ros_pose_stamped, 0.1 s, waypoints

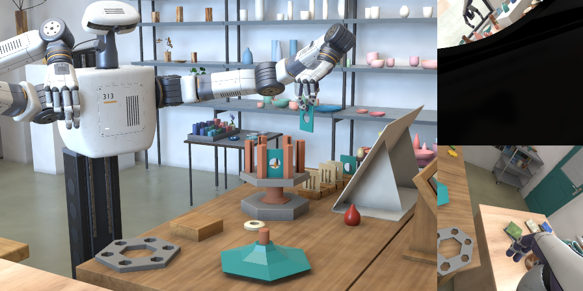R 452 -312 319, 0 0 -100, 93 -36 0, 67, tips 15 6 124, 24 88 125, 7 88 126, -10 41 66, -21 39 59. L 565 375 293, -1 -1 -100, 15 99 -1, 2, tips 15 -37 124, 24 -54 125, 7 -53 125, -10 -42 56, -22 -42 51. Base. Camera 1775 -895 547, -77 60 -21, 62 79 -2
right_pose: {position: {x: 0.4520, y: -0.3118, z: 0.3193}, orientation: {x: -0.825, y: -0.565, z: 0.000, w: 0.002}}
right_gripper: {position: 0.0674}
right_thumb: {thumb_x: 0.0148, thumb_y: 0.0057, thumb_z: 0.1241}
right_index: {index_x: 0.0239, index_y: 0.0883, index_z: 0.1252}
right_middle: {middle_x: 0.0065, middle_y: 0.0879, middle_z: 0.1256}
right_ring: {ring_x: -0.0095, ring_y: 0.0405, ring_z: 0.0656}
right_little: {little_x: -0.0209, little_y: 0.0388, little_z: 0.0595}
left_pose: {position: {x: 0.5647, y: 0.3747, z: 0.2927}, orientation: {x: -0.076, y: -0.997, z: 0.004, w: 0.006}}
left_gripper: {position: 0.0016}
left_thumb: {thumb_x: 0.0149, thumb_y: -0.0371, thumb_z: 0.1240}
left_index: {index_x: 0.0237, index_y: -0.0540, index_z: 0.1250}
left_middle: {middle_x: 0.0066, middle_y: -0.0534, middle_z: 0.1251}
left_ring: {ring_x: -0.0100, ring_y: -0.0420, ring_z: 0.0563}
left_little: {little_x: -0.0217, little_y: -0.0416, little_z: 0.0512}
base: {forward: 0.0000, left: 0.0000, turn_left: 0.000}

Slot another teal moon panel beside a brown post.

right_pose: {position: {x: 0.4520, y: -0.3118, z: 0.3195}, orientation: {x: -0.825, y: -0.565, z: 0.000, w: 0.002}}
right_gripper: {position: 0.0677}
right_thumb: {thumb_x: 0.0149, thumb_y: 0.0055, thumb_z: 0.1241}
right_index: {index_x: 0.0239, index_y: 0.0885, index_z: 0.1252}
right_middle: {middle_x: 0.0065, middle_y: 0.0879, middle_z: 0.1252}
right_ring: {ring_x: -0.0096, ring_y: 0.0406, ring_z: 0.0646}
right_little: {little_x: -0.0206, little_y: 0.0387, little_z: 0.0595}
left_pose: {position: {x: 0.5813, y: 0.3093, z: 0.2967}, orientation: {x: -0.104, y: -0.994, z: 0.011, w: 0.005}}
left_gripper: {position: 0.0000}
left_thumb: {thumb_x: 0.0162, thumb_y: -0.0471, thumb_z: 0.1211}
left_index: {index_x: 0.0225, index_y: -0.0491, index_z: 0.1232}
left_middle: {middle_x: 0.0062, middle_y: -0.0477, middle_z: 0.1222}
left_ring: {ring_x: -0.0104, ring_y: -0.0415, ring_z: 0.0568}
left_little: {little_x: -0.0211, little_y: -0.0408, little_z: 0.0519}
